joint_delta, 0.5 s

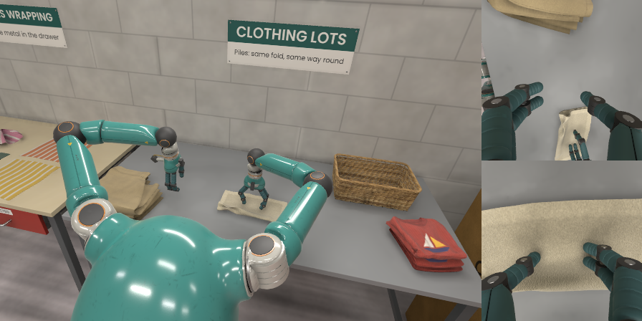R joints 118 53 -86 85 -82 82 -30, 576 -122 26, 0 -1 -100, -4 -100 1, 62, tips 0 -40 146, 12 39 147, -12 39 147. L joints 141 79 -92 124 -80 80 74, 469 174 157, 25 0 -97, 97 0 25, 54, tips 0 36 145, 12 -35 147, -12 -35 147. Torso joints 360. Base. Camera -377 -259 828, 84 18 -52, 23 -97 4

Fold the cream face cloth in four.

R493498498500494493501498t500500500i500499500m500499499 L500500500499500500500499t500500500i500500500m500500500 B500500500
